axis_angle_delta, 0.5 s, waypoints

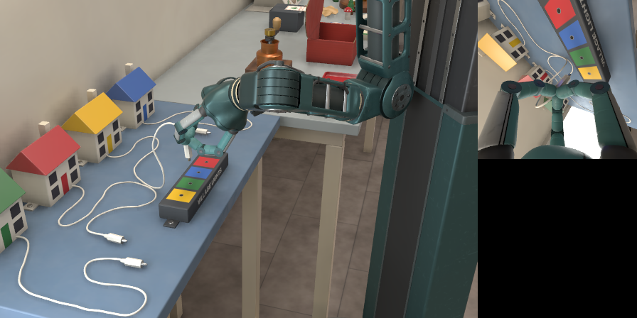R 378 -81 120, 60 -33 -73, 19 94 -28, 1, tips 0 -10 136, 6 3 134, -8 4 137. Base. Camera 544 856 606, -24 -84 -48, -96 28 0

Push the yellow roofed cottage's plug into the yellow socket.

position: 2.4 4.1 -3.2; rotation: -0.46 -0.89 0.01 6.0; gripper: 0.0; thumb: 0.0 0.8 -0.6; index: -0.7 -0.4 -0.5; middle: 1.4 -0.8 -1.1
base: 0.0 0.0 0.0
